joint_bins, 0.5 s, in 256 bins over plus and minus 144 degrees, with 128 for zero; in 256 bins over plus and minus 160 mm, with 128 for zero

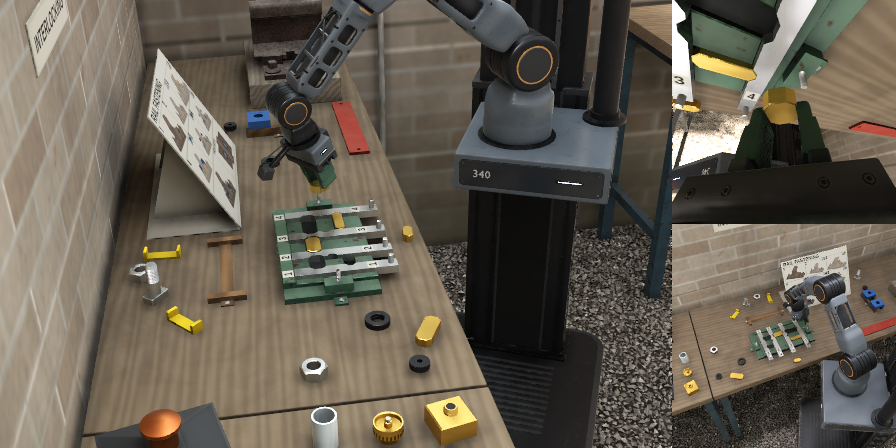R joints 55 42 99 -12 60 -20, 271 -357 103, -34 17 -92, -45 -89 0, 27. Torso joints 541. Base. Camera 1736 211 874, -82 -30 -49, -32 95 -4

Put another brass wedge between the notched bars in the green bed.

113 133 119 123 129 116 1 128 128 128 128
